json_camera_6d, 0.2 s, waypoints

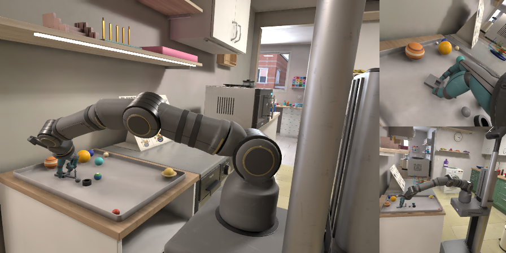R -439 163 806, -37 89 26, 29 -16 94, 12, tips 13 22 105, 13 57 105, 5 36 58. Base. Camera 348, 5 -98 -18
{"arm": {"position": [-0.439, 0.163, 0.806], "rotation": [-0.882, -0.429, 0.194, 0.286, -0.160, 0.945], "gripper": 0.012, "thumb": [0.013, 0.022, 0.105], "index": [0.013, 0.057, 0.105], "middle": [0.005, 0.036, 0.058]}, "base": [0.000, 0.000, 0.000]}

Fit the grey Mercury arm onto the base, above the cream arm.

{"arm": {"position": [-0.438, 0.153, 0.805], "rotation": [-0.878, -0.437, 0.196, 0.294, -0.168, 0.941], "gripper": 0.000, "thumb": [0.014, 0.041, 0.099], "index": [0.015, 0.039, 0.100], "middle": [0.005, 0.036, 0.056]}, "base": [0.000, 0.000, 0.000]}
